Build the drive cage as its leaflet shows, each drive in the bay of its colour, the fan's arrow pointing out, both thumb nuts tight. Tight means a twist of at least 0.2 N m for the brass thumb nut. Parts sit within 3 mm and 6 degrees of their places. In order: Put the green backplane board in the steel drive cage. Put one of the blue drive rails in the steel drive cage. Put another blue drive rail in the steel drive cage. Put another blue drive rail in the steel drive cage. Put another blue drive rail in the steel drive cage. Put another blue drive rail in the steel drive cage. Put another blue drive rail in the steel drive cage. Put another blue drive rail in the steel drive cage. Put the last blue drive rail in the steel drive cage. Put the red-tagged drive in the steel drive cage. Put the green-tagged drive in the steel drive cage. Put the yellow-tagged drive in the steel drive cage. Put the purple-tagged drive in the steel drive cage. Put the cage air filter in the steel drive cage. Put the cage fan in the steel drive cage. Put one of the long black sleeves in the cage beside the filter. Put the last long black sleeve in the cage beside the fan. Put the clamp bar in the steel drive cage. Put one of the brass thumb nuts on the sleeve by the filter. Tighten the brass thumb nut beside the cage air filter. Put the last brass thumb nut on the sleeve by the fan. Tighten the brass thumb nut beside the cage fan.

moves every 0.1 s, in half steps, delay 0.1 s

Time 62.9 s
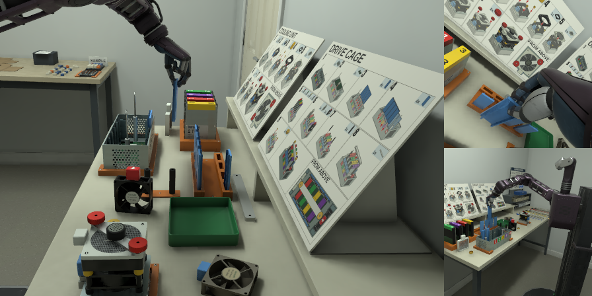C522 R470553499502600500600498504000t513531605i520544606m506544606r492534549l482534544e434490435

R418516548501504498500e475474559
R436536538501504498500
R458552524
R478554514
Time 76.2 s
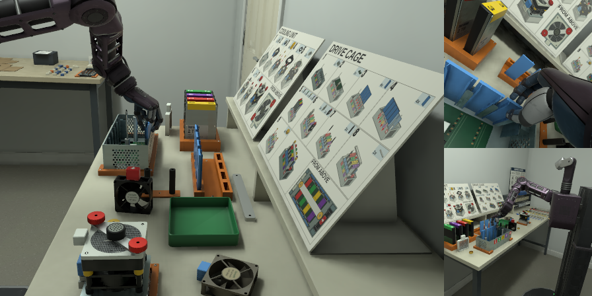C522 R454587500503600500600497499016t513525605i520554606m506554605r492534551l482533547e437503446

hold
Rr500500502
Rl501500501
Rr500500502
hold
R497486501r500500502
R497464501e492470494
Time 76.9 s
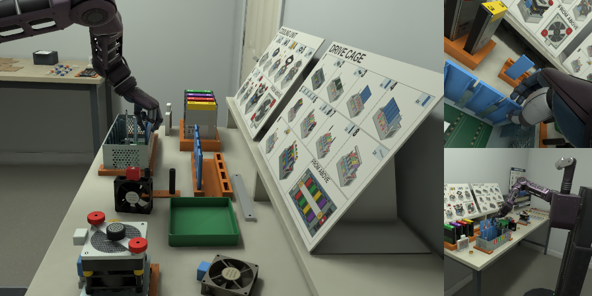C522 R454587500503600500600497499017t513525605i520554605m506554605r492534554l482533550e437503445

R506448501r500499501
R522446504500498500500
R548458505499494502500m500501500
R571476509500492504500
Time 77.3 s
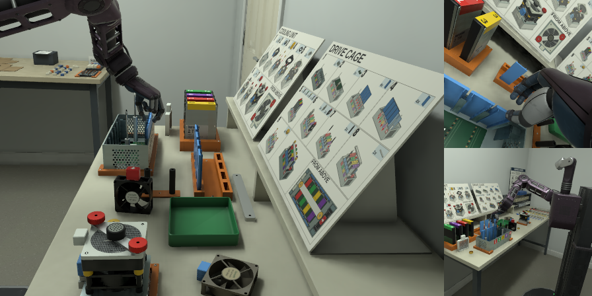C522 R458578500503600500600497500017t513525605i520554605m506554605r492534555l482533550e436497442

R590492511500490504500e516534479
R602498512500488504500e521554483
R601500510500490504500e518558489
R584500508501492503500
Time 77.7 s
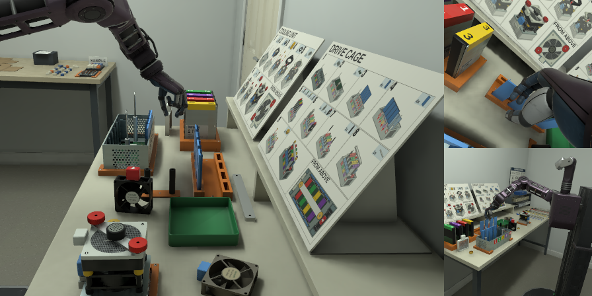C522 R476576502498600500600502507017t513525605i520554605m506555605r492533555l482533550e439506439

R561504506500494500500
R535514505500494500500
R516516503
R504512502
